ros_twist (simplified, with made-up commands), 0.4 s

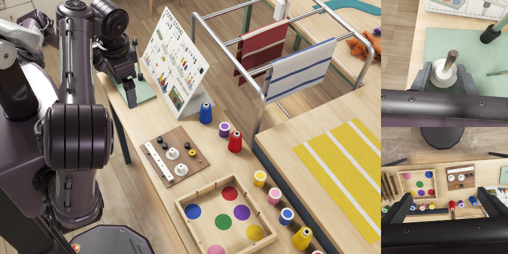R 282 5 621, 0 0 -100, 0 100 0, 110. L 432 645 43, 59 0 -81, -1 -100 0, 42. Base. Camera 126 -639 1327, 28 52 -81, 88 -48 0

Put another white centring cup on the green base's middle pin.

right_twist: {linear: {x: 0.001, y: 0.000, z: 0.000}, angular: {x: 0.00, y: 0.00, z: 0.00}}
right_gripper: {position: 0.110}
left_twist: {linear: {x: -0.017, y: 0.002, z: 0.044}, angular: {x: 0.00, y: 0.00, z: 0.00}}
left_gripper: {position: 0.042}
cmd_vel: {linear: {x: 0.000, y: 0.000}, angular: {z: 0.000}}
